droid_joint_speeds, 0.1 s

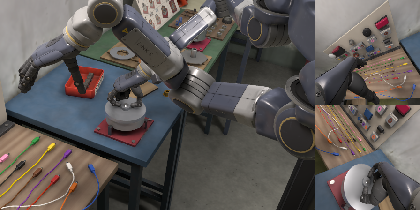R joints 66 81 -115 111 38 -47 62, 468 -233 81, 0 0 -100, 99 12 0, 18, tips 17 23 107, 18 68 108, 6 45 63, -10 42 56, -22 42 51. L joints -43 75 40 81 -48 -98 -13, 590 66 337, 0 0 -100, -100 0 0, 96, tips 15 12 123, 21 -106 124, 4 -106 125, -13 -107 122, -28 -104 102. Torso joints 622. Base. Camera 351 742 803, 1 -81 -58, -99 -8 9

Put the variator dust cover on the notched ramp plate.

[0.01, 0.15, 0.12, 0.10, 0.20, -0.07, -0.04, 0.75, 0.000, 0.000, 0.000, -0.005, 0.014, 0.000, 0.000, 0.000, 0.030, 0.000, -0.005, 0.030, -0.002, -0.005, 0.015, 0.00, 0.00, 0.00, 0.00, 0.00, 0.00, 0.00, 0.00, 0.000, 0.000, 0.000, 0.000, 0.000, 0.000, 0.000, 0.000, 0.000, 0.000, 0.000, 0.000, 0.000, 0.000, 0.000, 0.000, 0.000, 0.000, 0.00]
